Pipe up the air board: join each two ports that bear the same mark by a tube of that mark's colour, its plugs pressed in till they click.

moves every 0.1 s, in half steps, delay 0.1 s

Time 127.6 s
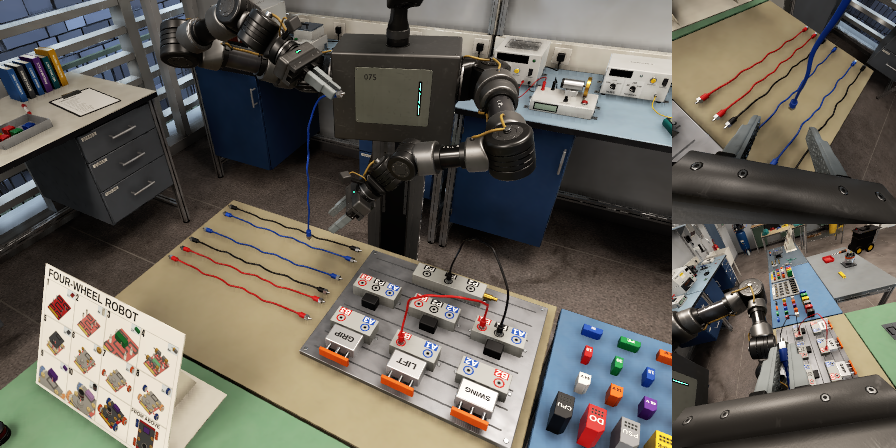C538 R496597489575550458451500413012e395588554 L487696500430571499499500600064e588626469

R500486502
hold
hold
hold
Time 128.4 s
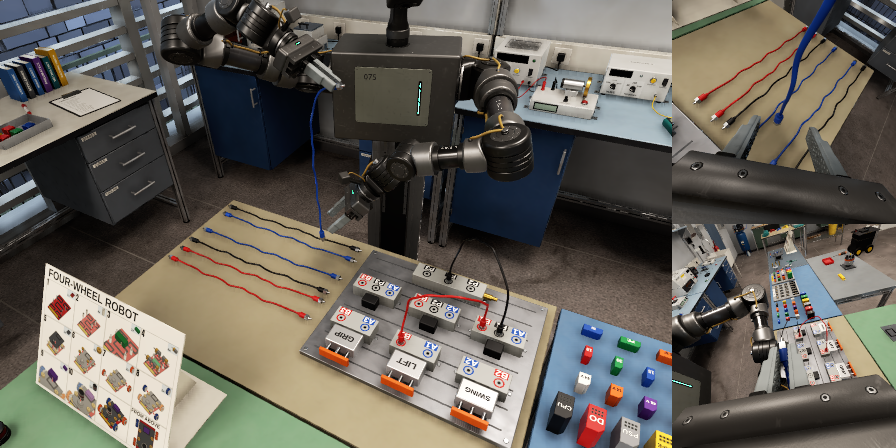C538 R496595490576550458451500413012e396586554 L487696500429571499499500600064e587627469

hold
hold
R500498500
hold
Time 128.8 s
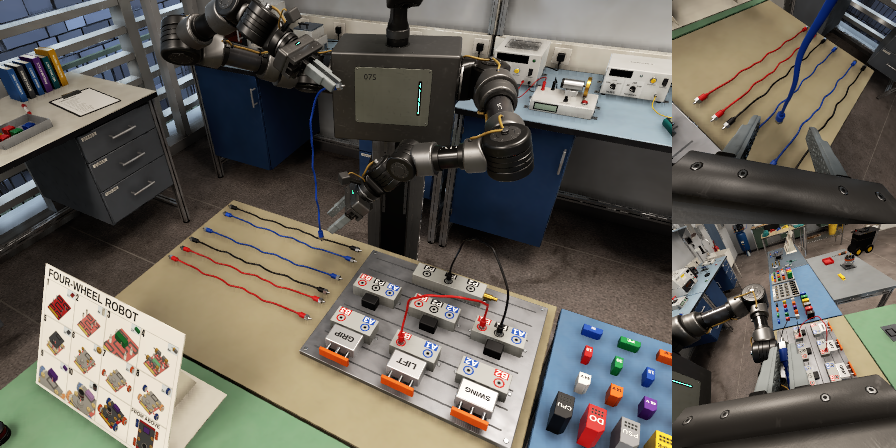C538 R496595490576550458451500413012e396586554 L487697500429571499499500600064e587627469

hold
hold
hold
hold
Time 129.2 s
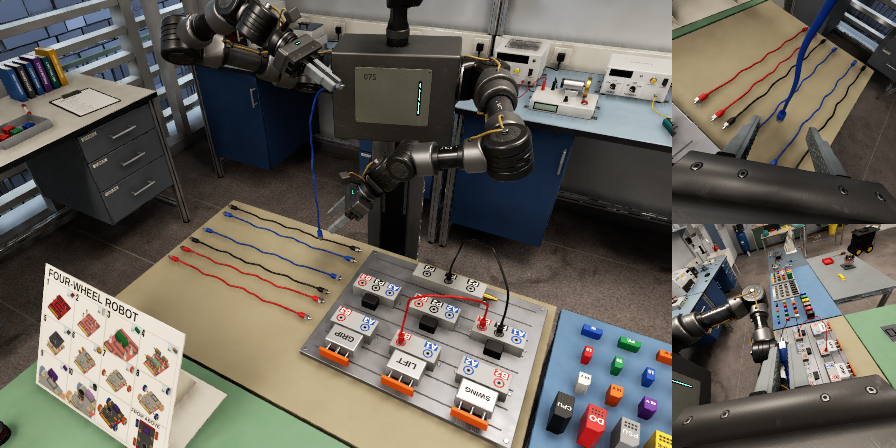C538 R496594490576550458451500413012e396586554 L487697500429571499499500600064e587627469

hold
hold
hold
hold
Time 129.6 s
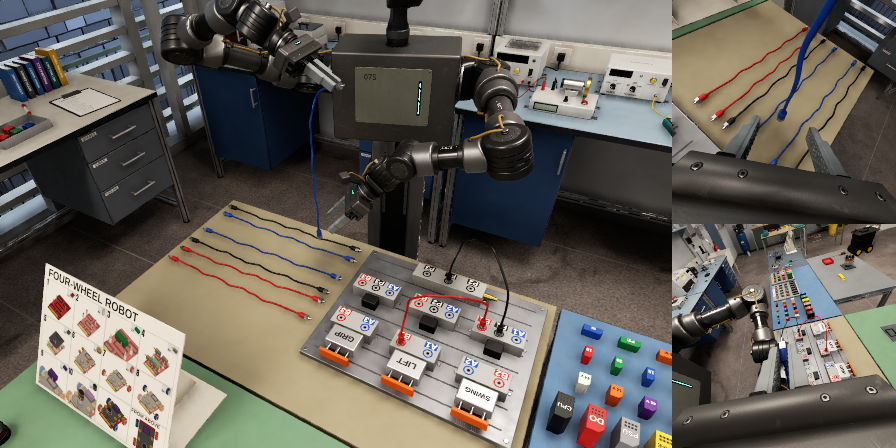C538 R496594490576550458451500413012e396586554 L487696500429571499499500600064e587627469

hold
hold
L500500500500500500493
L498504500
L494508499500500500486
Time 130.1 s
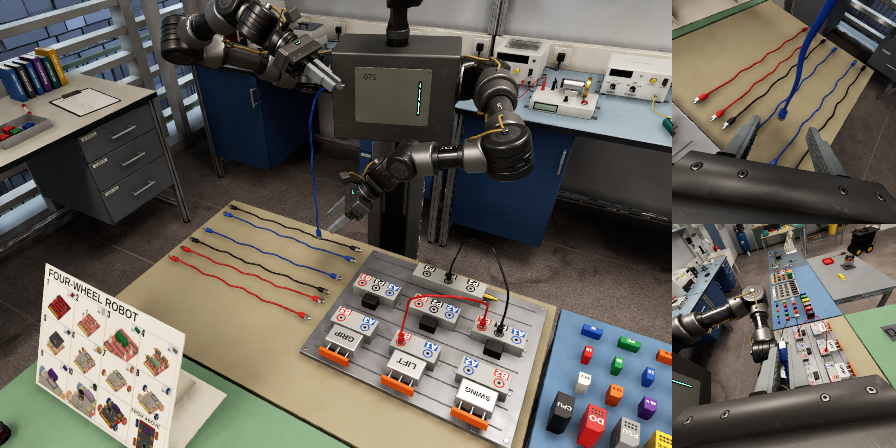C538 R496594490576550458451500413012e396586554 L487697500429571499499500600064e587627469

L488514498
L481518497500500500493
L475524498
L475524498500500500492
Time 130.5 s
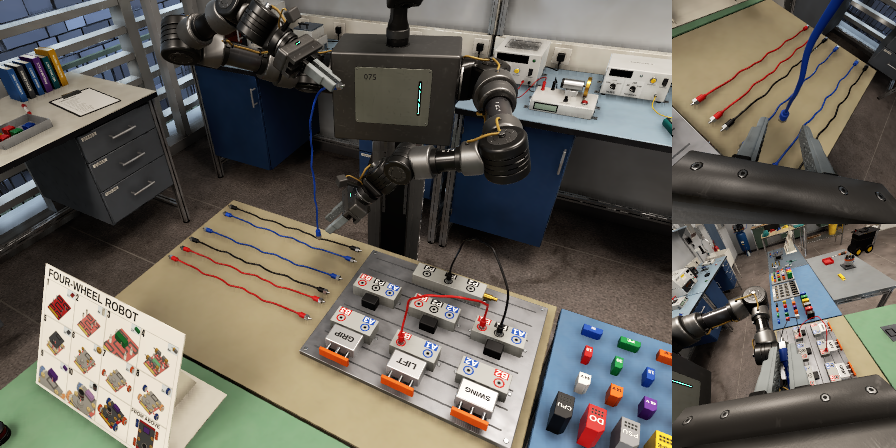C538 R496594490576550458451500413012e396586554 L485699500430571499499500600043e586629470

L475524498
L478524499500500500493
L480522501
L486516500
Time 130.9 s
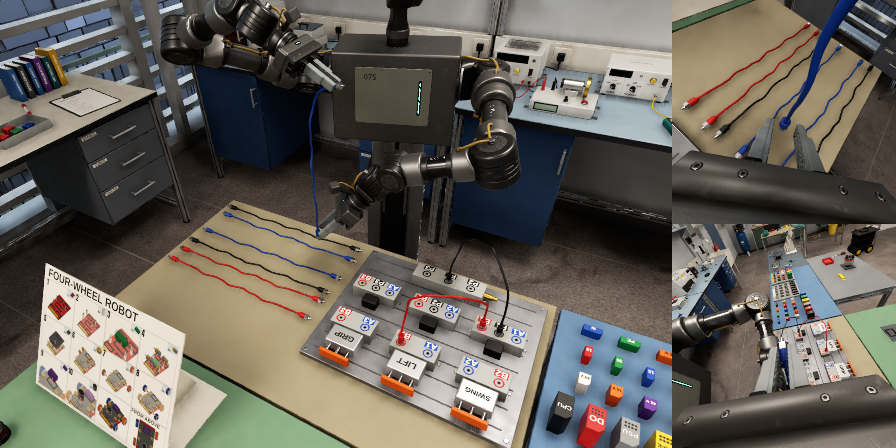C538 R496594490576550458451500413012e396586554 L480704499430571500499500600028e582634471

L492508499
hold
hold
L500500500500500500496
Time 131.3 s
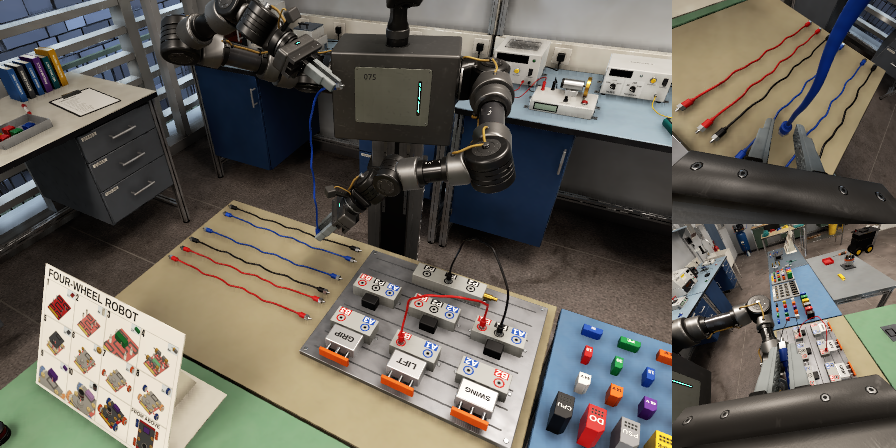C538 R496594490576550458451500413012e396586554 L478706499430571499499500600028e580636472

hold
L500500500500500500472
hold
hold
hold
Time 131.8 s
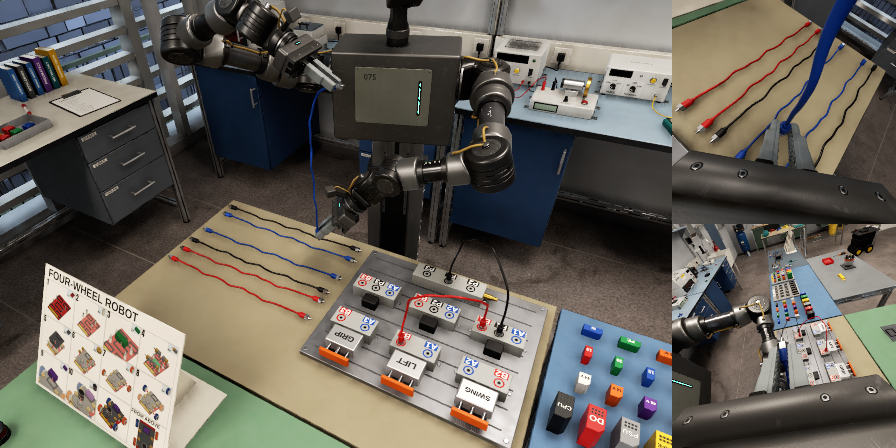C538 R496594490576550458451500413012e396586554 L478706499430571500499500600013e580636472

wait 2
R500500500498500502500 L500496500
R500500500496498503500 L502492500
R502500502491494507500 L506482497
R502500502484488513500 L513472492
R502500502471482521500 L525460480
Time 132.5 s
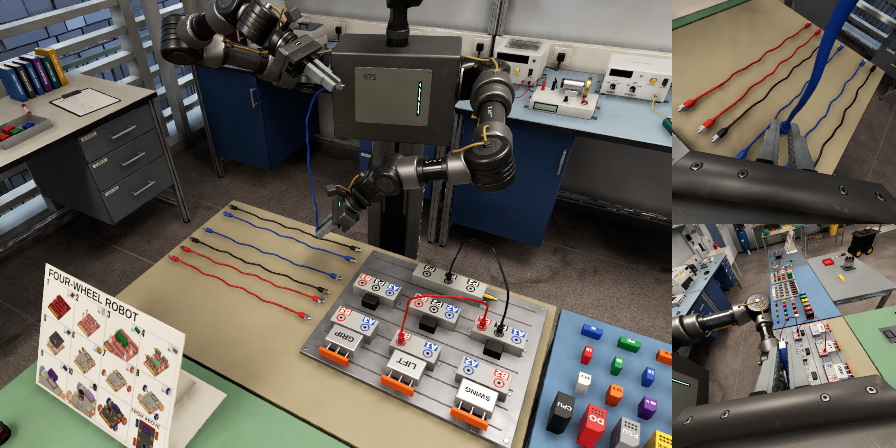C538 R496595490575550457452497412012e396586554 L478705499430571499499500600013e580634471

R502502502462476528500 L541450464
R503508504453470535500 L558442445500498502500e575444487
R505516503447464540500 L574436428500496502500e594440490
R506534499442460543500 L586432414500496500500
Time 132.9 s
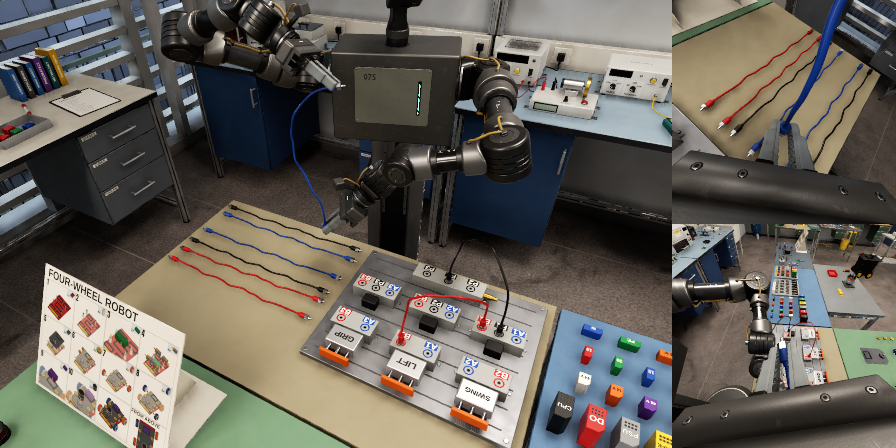C538 R496595490573553456469469410012e397583554 L485696493429571499498500600013e589626469

R511552494440456545500e505496493 L591428405500496500500
R523576480442456547500 L592430399500494500500
R539590466444456547500 L591432395500492500500
R563598446444454547500 L593434391500492500500
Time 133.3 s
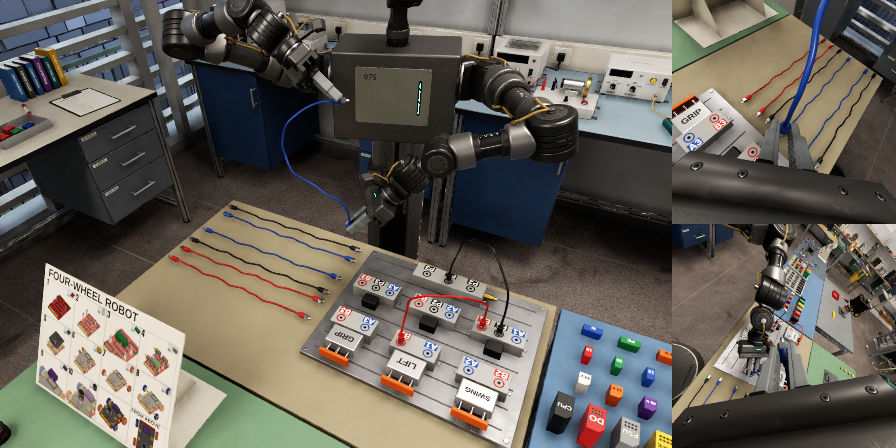C538 R498604489568557455508433427012e399583552 L502682475429571497495500600013e611616470

R580598429444452547500 L595438391500494500500
R593592419444452547500e587506394 L595442389500494500500e577466527
R600586414445452549500e604504395 L594442387500492502500e565468527
R603578416447452548500e613506402 L592450387500492500500
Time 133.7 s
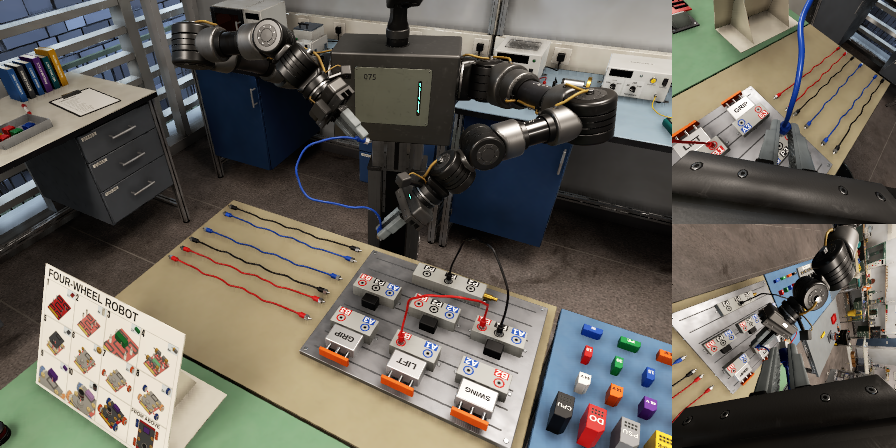C538 R512623476564562454550421464012e411585534 L520670454429570493490500600013e629609474

R602576414447450548500e620512409 L594454387498492500500
R602578414449450548500e623516419 L594464383498492500500
R600582414449448548500e629520428 L595476379498492502500
R599586416453448548500e628526438 L593498379500492502500
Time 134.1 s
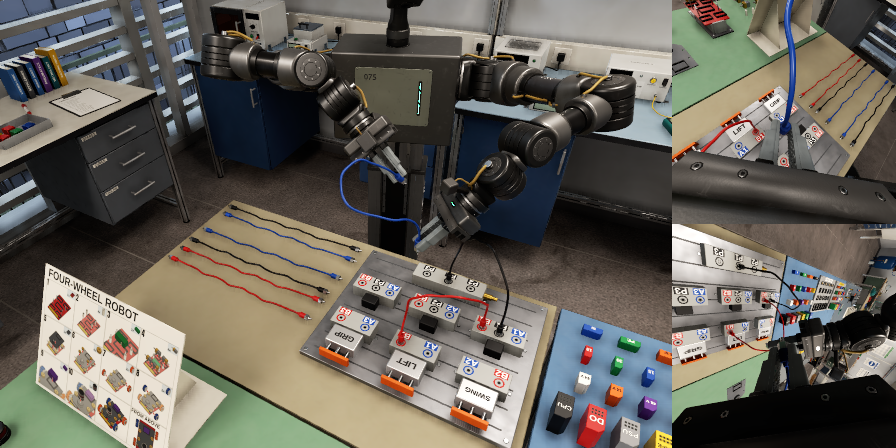C538 R532639460559566453578439512012e434587515 L538661431429570489485500599013e637604478

R593592421455448547500e630534448 L591522381500492500500
R586604428458452543500e625546455 L579558393500492500500
R575618436461458538500e616560462 L565592407498492500500
R559630451470466531500e595572470 L545622433498492500500
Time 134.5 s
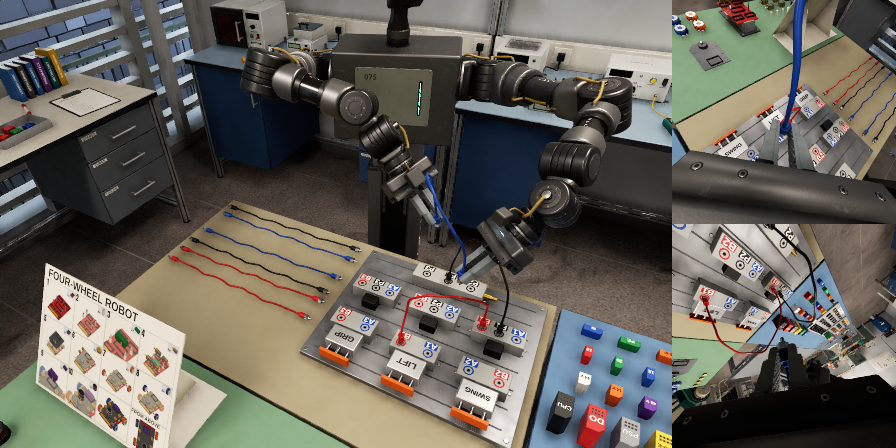C538 R550657444554569452581475553012e459593505 L556664408429569487481499598013e634607476

R543640465477474524500e575588475 L530640455498492500500
R525646480486484514500e552596480 L515642476500492500500
R513644490491490507500e532598487 L504632489500492500500
R504628497e517598491 L497612496498494500500
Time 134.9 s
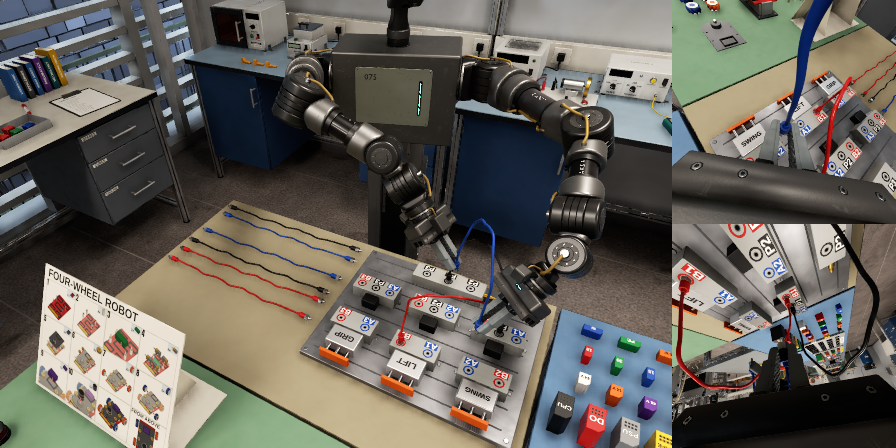C538 R560684437551571451571498570012e474609499 L563689398429569483476499597013e628623473

R498610500 L496592501498496500500
R498582502e502580500 L498566500
R498558502 L498544502
R498534502 L500526502
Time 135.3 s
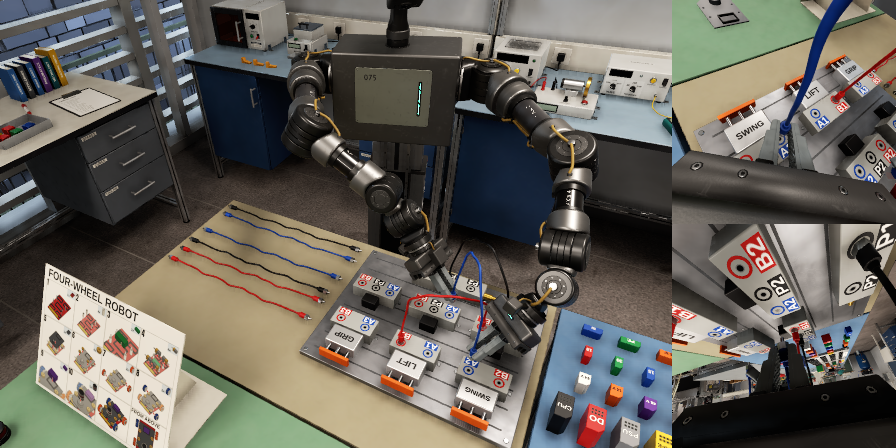C538 R560706436551571451570500572012e477626498 L563707397430568481473500596013e625636472

R498516500 L500512502
R500504500
L500500500
hold
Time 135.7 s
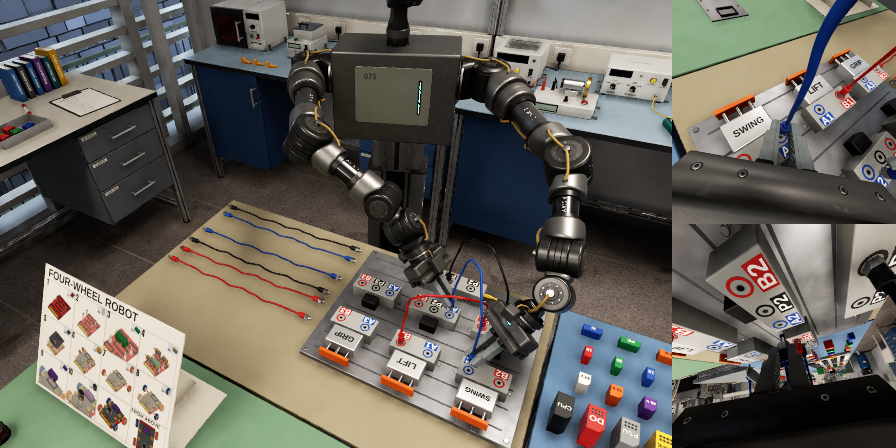C538 R560711436551571450570500572012e477631498 L563711397430569481473500596013e624638473

hold
hold
R500508502 L498506502
R501516504 L499514504
R501520504 L499520504
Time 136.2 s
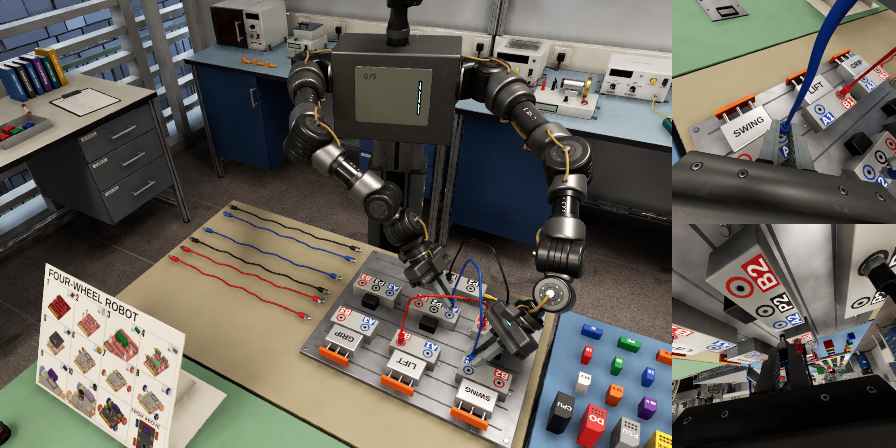C538 R560711436551571450570500572012e477631498 L563711397430569481473500596013e623638472

R500518500e498520502 L498520502
R500516500e494526503 L498518502
R498514500e492524503 L498514502
R500514500e500520502 L500514500
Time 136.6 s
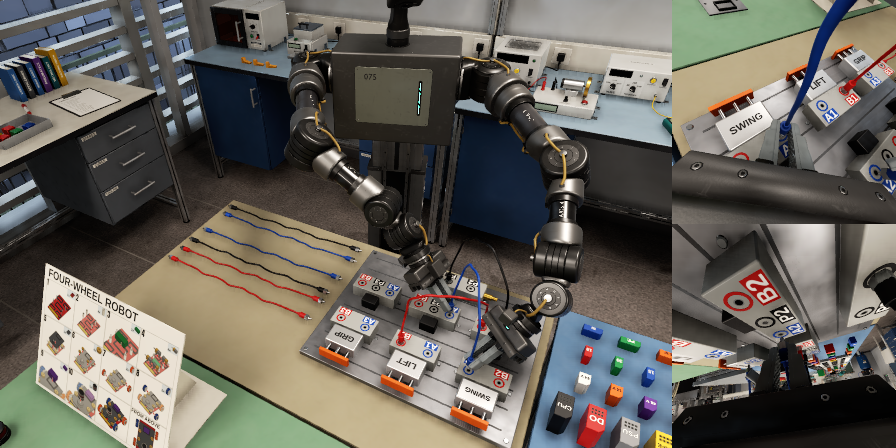C538 R560715437551571451570500572012e477635499 L563715398430569481473500596013e623641473

R500518500 L500516500
R500524500502500502500 L502526498502498498500
R498532500505500505500 L502538498503498493500
R498542498507500507500 L501550496505500491500
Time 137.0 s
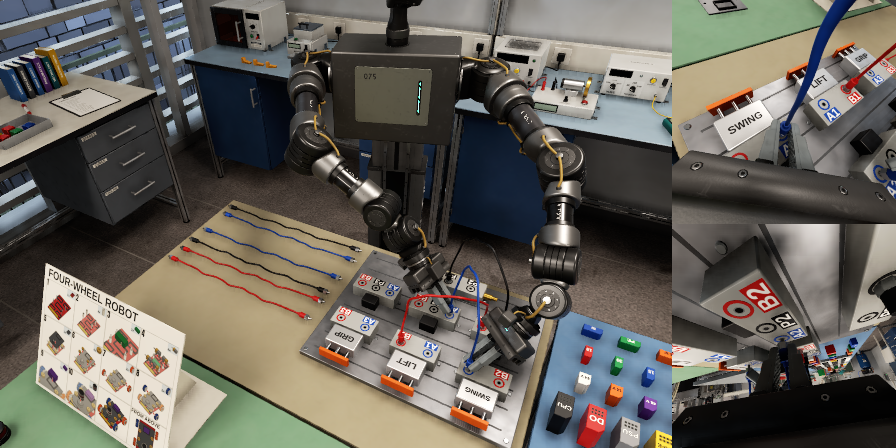C538 R560717437551570450570500571012e477638499 L563717398429568480473501596013e621643473

R497548496509498507500 L501558496504500489500
R497548496511498506500 L501558496
hold
L501550494507500493500
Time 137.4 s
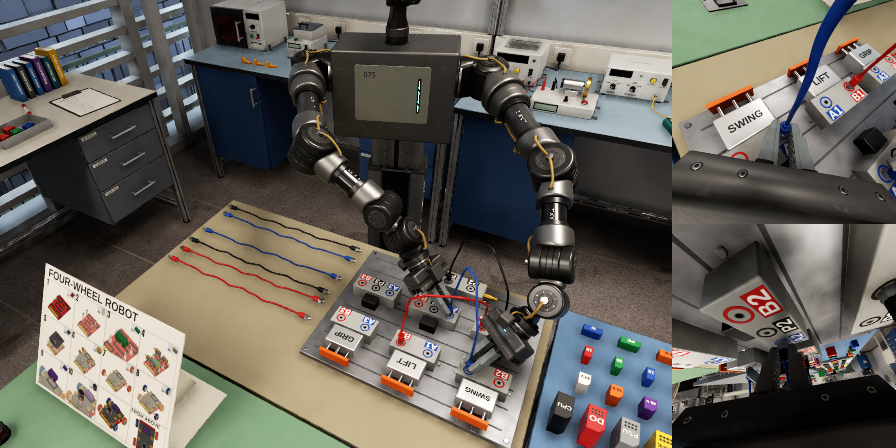C538 R560718437551570450570501571012e479640499 L563718398431569479473502596013e618645472

hold
hold
hold
R498528498507500505500 L501532496506498497500
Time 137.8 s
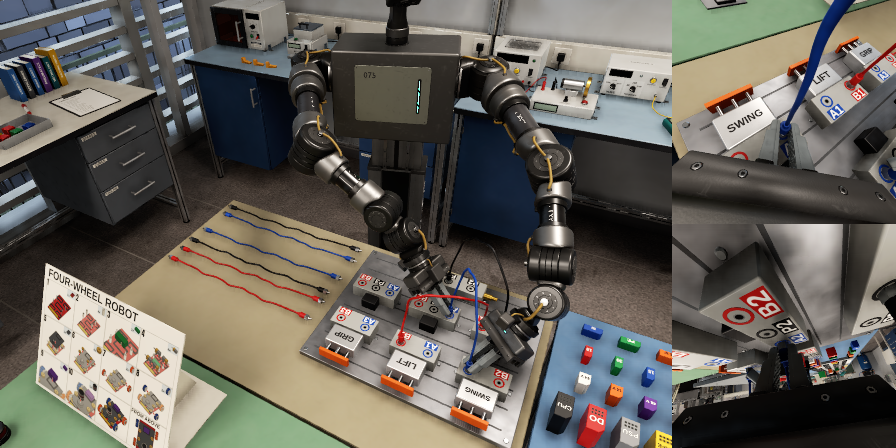C538 R560718437550570450570500571012e479640499 L563719398431570480473501596013e617645472

R498516500505500503500 L500516498504498499500
R500504500502498502500 L500506500502500502500
R500496502502498500500 L500496502500500502500
R500494502 L498492502
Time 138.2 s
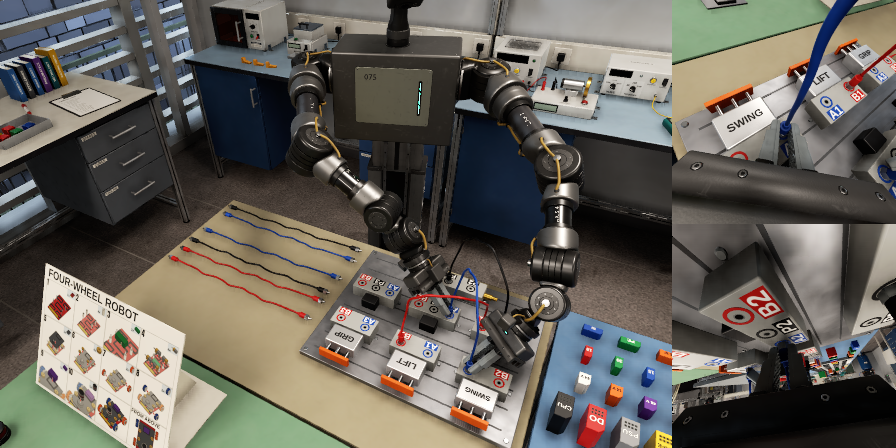C538 R560718437550571450570500571012e477639499 L563719398430569481473500596013e620644473

R500492502
hold
hold
R500494502498500498512 L498494502498500502511
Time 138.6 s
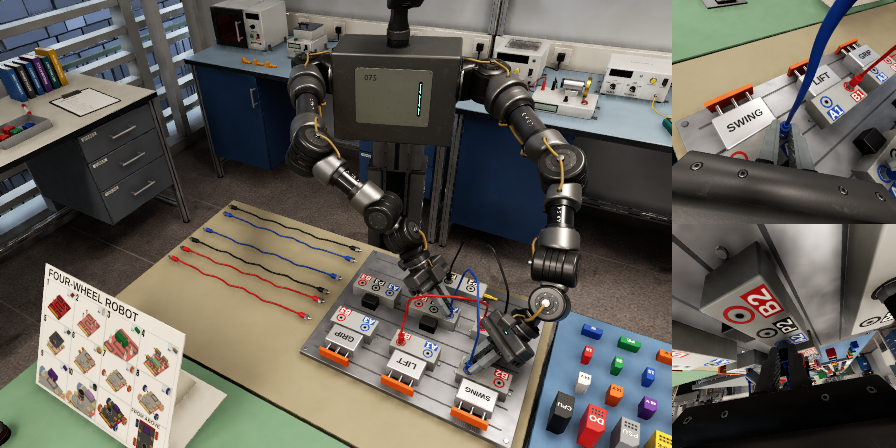C538 R560718437550571451570500572012e477638499 L563719398430569481473500596013e622643473

hold
R498498502 L498496502
hold
hold
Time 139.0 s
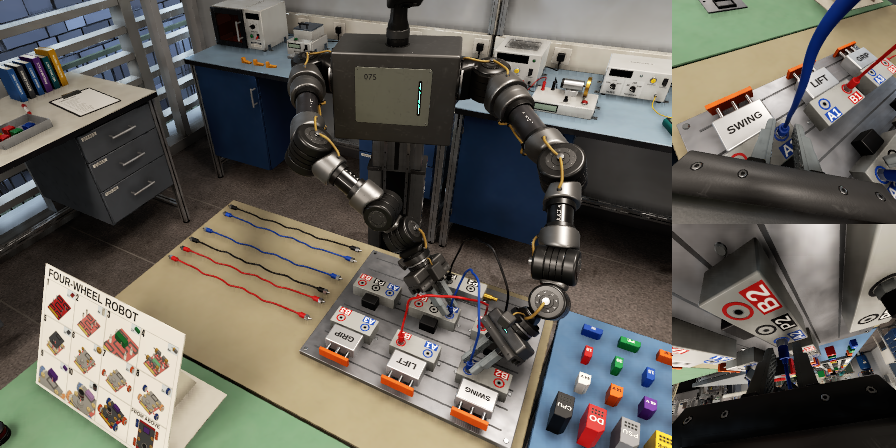C538 R560717437551570450570500572024e477638499 L562717398430568480473500596024e622643473

hold
hold
hold
hold
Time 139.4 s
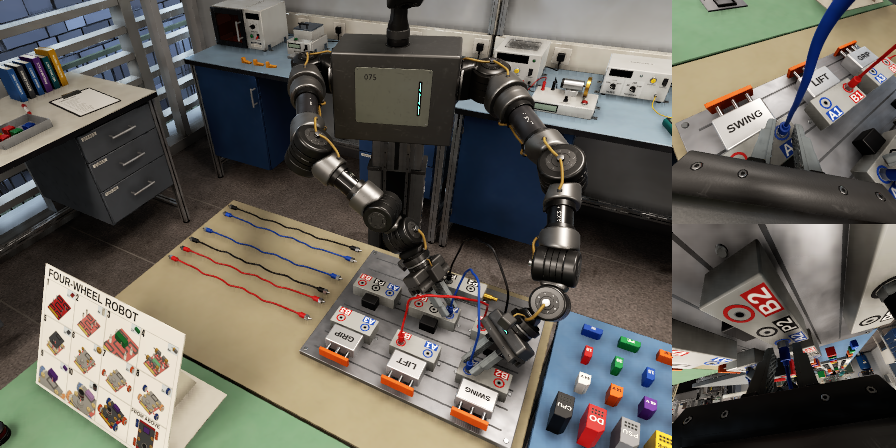C538 R560718437551570450570500572024e477639499 L563718398430568480473500596024e622643473

L500500500
hold
R498498502502502500500 L502498500
R497494505504504497500 L507494503
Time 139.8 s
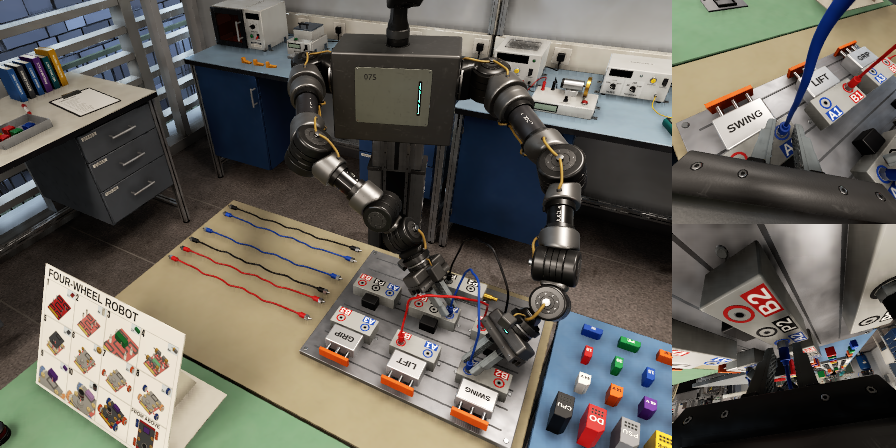C538 R560718437551570450570500572024e477639499 L563718398430568480473500596024e622643473

R492480511507508495500 L517480506
R485464518513516490500 L527462508
R477438524522526485500 L540434508500502500500
R476416528531536477500 L548410509
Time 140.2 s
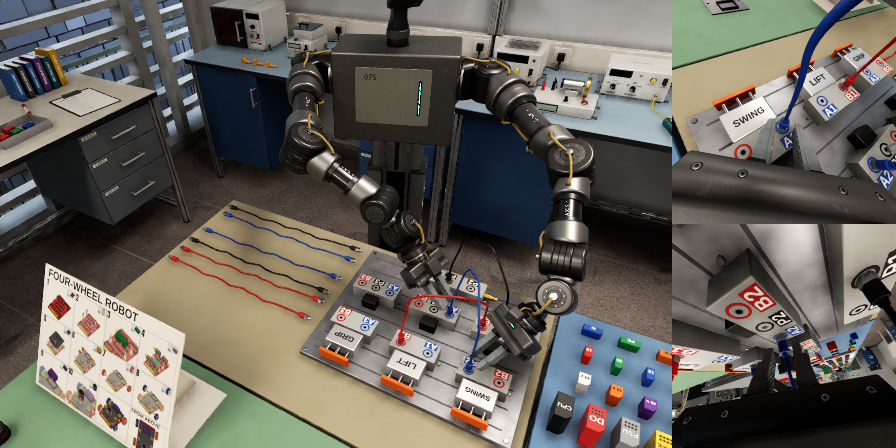C538 R558713439550571451575492566024e474636499 L566713398430568480473500596024e626640473

R474390528540546472500 L548384509502504498500
R472374527546554469500e453434499 L542364510502506498500
R459366524552560466500 L526348512502510498500
R441374523554564466500 L509344521500510498500
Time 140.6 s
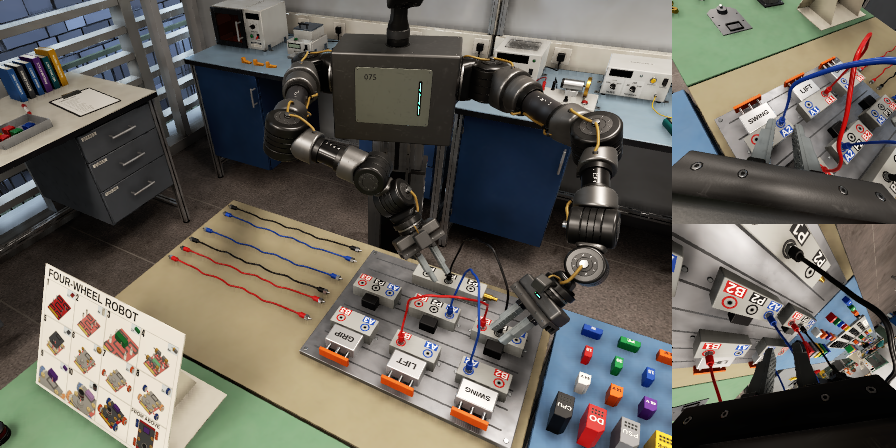C538 R553692444550574455586463534024e463627499 L575690400430569482476500597024e636625476

R413400527552564466500 L481348535500510498500
R387432531552566468500 L457356553502510500500
R370474536552568468500 L432380575502510500500
R364508539554568470500e387522539 L413408592502510498503
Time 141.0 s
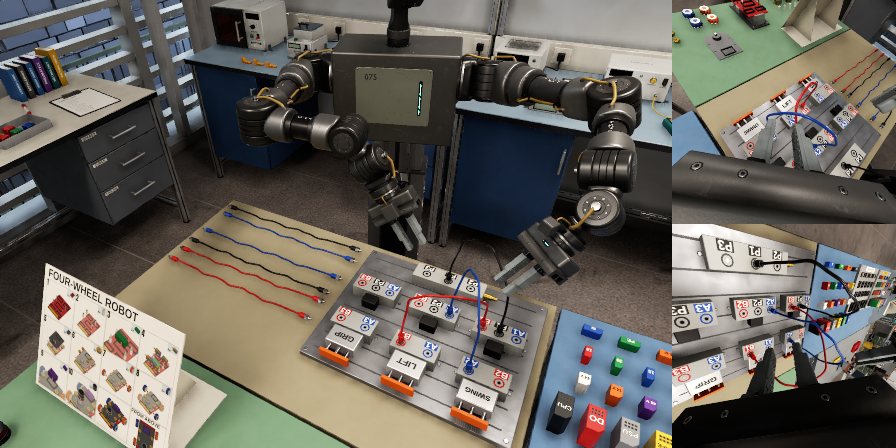C538 R536674450548577459578441480024e448618502 L571662408429569487482500598024e641607480

R368536540552568470500e391534545 L398442604500510498500e506470511
R372552539552568472500 L391464609500510498511e503480508
R379566540551568474500 L390486614502508500500e494490501
R385574540551570474500 L388496614502510500508e481490493
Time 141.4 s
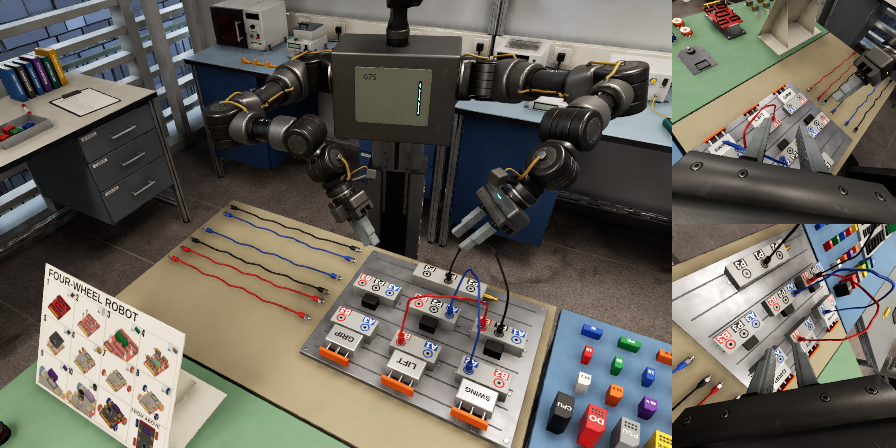C538 R511681458547581464545444431024e427624510 L552651428430571491488501599035e644599483

R391584541549570474500 L386506614502510500500e465496483
R397590540549570476500 L383510611500510500508e450496477
R411596538547568479500 L383514607500508500500e437496473
R426598533546568481500 L386514600500508500508e423496471
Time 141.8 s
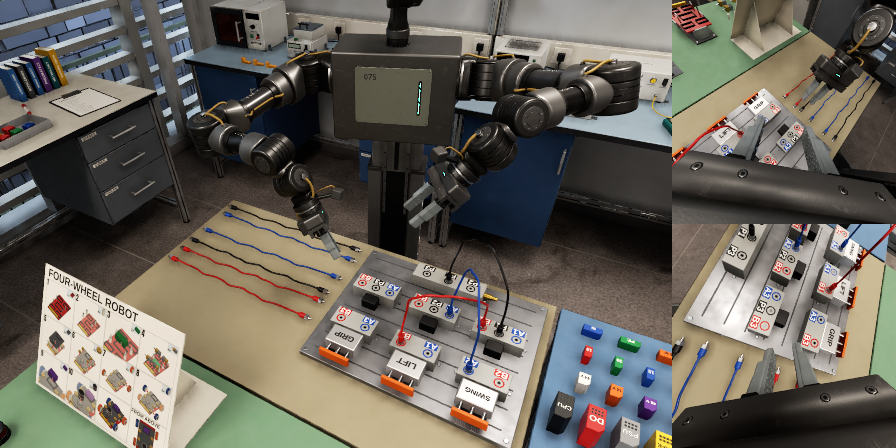C538 R490697465545584470497468405024e412636522 L530652450430571495494500600051e638598480

R451592526538560484500 L395514584500508500500e419494474
R472580516532550487500 L409516568500506502505e422498477
R487558506525538490500 L430518549502504502500
R496536501517526493500 L452520531
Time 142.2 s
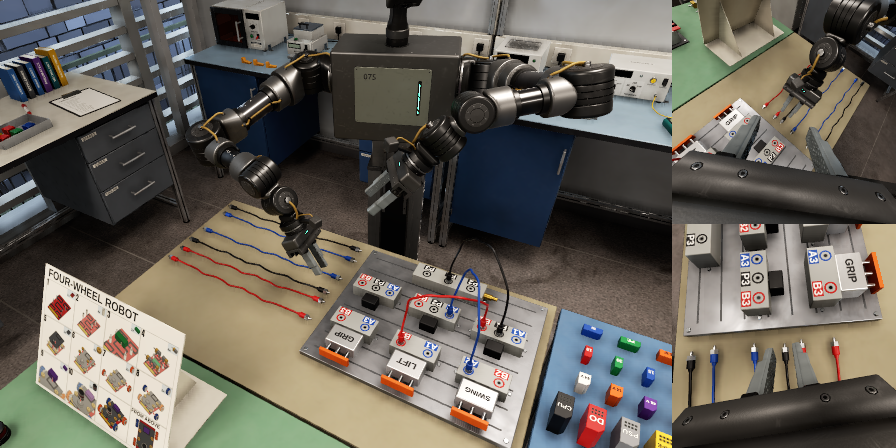C538 R481714470544586474458494409024e407647530 L510655466429571498498500600064e623596475

R500518500508514499500 L474514516500502500500
R502506500504506499500 L487508508
hold
R500500500500500500500
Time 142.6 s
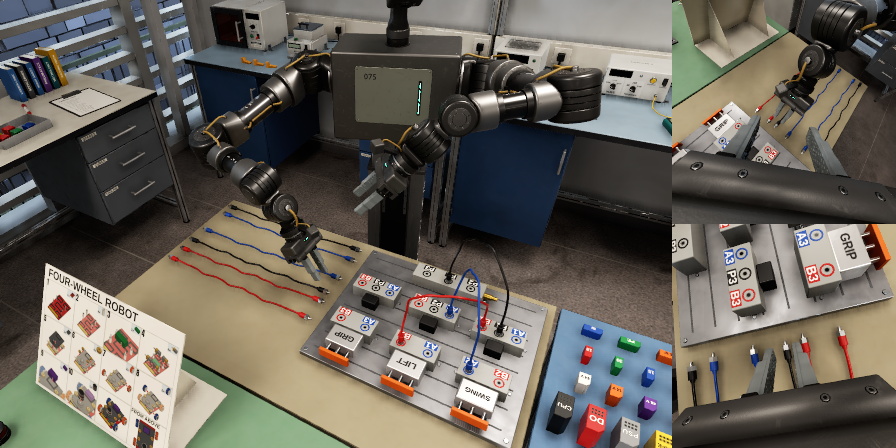C538 R481717470543587475450500413024e407650530 L505657469430571499499500600064e616598474

hold
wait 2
R500510502497500494500
R500522500495500491500
R498538500491500483500
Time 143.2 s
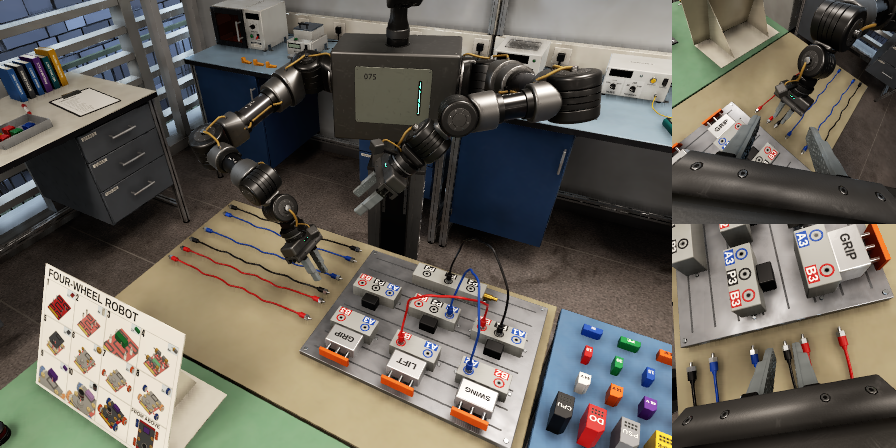C538 R481718470544586475450500413024e407650530 L505657469429571499499500600064e616598474

R500546498487498478500
R500552500486498474500
R498546500486500476500
R498536500489500483500
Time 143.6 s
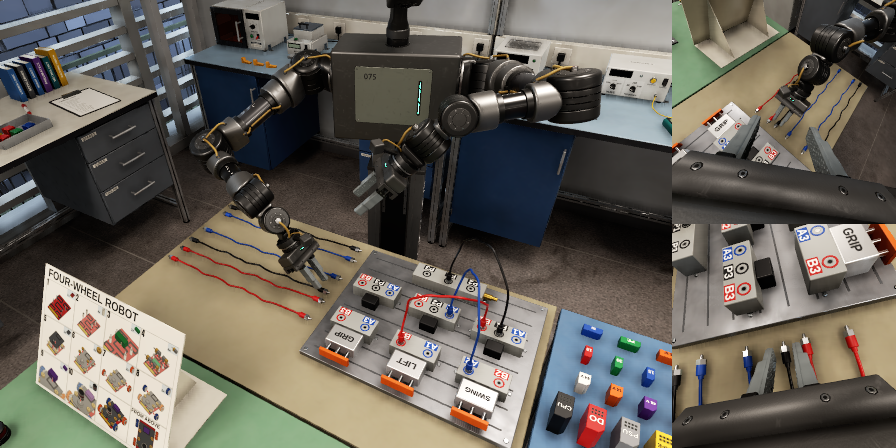C538 R481726470555578469451501413024e405659538 L505657469429571499499500600064e616598474

R498524500493500491500
R502512500495500495500
hold
hold
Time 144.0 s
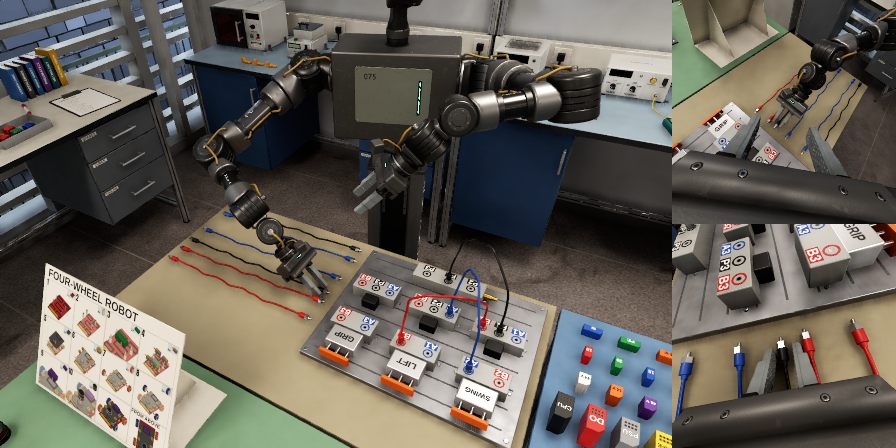C538 R480732470561571466451500413024e404665543 L505657469429571499499500600064e616598474

R500500500
R500500500500500500476
hold
hold
hold
